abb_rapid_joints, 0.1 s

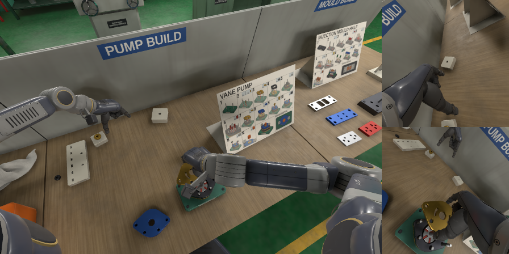R joints 42 54 -110 122 21 -70 53, 344 -6 132, 0 2 -100, 80 60 1, 58, tips 15 -3 124, 16 94 125, 6 45 63, -10 43 56, -22 42 50. L joints 64 85 -108 80 110 -39 -36, 543 300 154, 0 0 -100, -77 64 0, 64, tips 15 8 124, 15 -100 125, 6 -43 74, -10 -40 66, -21 -39 59. Torso joints 653. Base. Head 0 53. Camera 108 1 705, 60 0 -80, 0 -100 0
T_ROB_R: MoveAbsJ [41.9,53.7,-110.1,122.4,20.6,-69.9,53.1], vmax, fine, tool0;
T_ROB_R: g_MoveTo 57.9;
T_ROB_R: Set_thumb [15.2,-3.3,124.4];
T_ROB_R: Set_index [15.5,94.4,125.4];
T_ROB_R: Set_middle [6.1,44.8,62.6];
T_ROB_R: Set_ring [-9.9,43.2,55.6];
T_ROB_R: Set_little [-21.7,41.9,50.4];
T_ROB_L: MoveAbsJ [63.7,85.3,-107.5,79.9,109.9,-39.0,-35.8], vmax, fine, tool0;
T_ROB_L: g_MoveTo 64.3;
T_ROB_L: Set_thumb [15.4,7.5,124.0];
T_ROB_L: Set_index [15.1,-100.3,125.5];
T_ROB_L: Set_middle [6.3,-43.2,74.0];
T_ROB_L: Set_ring [-10.3,-40.3,66.1];
T_ROB_L: Set_little [-21.2,-39.0,59.4];
Set_torso [652.6];
Set_base [0.0,0.0,0.0];
Set_head [0.0,53.0];

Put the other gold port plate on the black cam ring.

T_ROB_R: MoveAbsJ [45.1,52.4,-112.0,127.0,17.3,-75.8,57.5], vmax, fine, tool0;
T_ROB_R: g_MoveTo 42.9;
T_ROB_R: Set_thumb [16.0,26.7,124.4];
T_ROB_R: Set_index [16.9,64.0,124.3];
T_ROB_R: Set_middle [6.1,44.8,62.5];
T_ROB_R: Set_ring [-10.2,42.6,55.9];
T_ROB_R: Set_little [-21.3,42.0,50.3];
T_ROB_L: g_MoveTo 64.0;
T_ROB_L: Set_thumb [15.4,6.6,124.0];
T_ROB_L: Set_index [15.2,-100.5,125.4];
T_ROB_L: Set_middle [6.3,-43.2,74.1];
T_ROB_L: Set_ring [-10.4,-40.0,65.7];
T_ROB_L: Set_little [-21.6,-38.7,59.6];
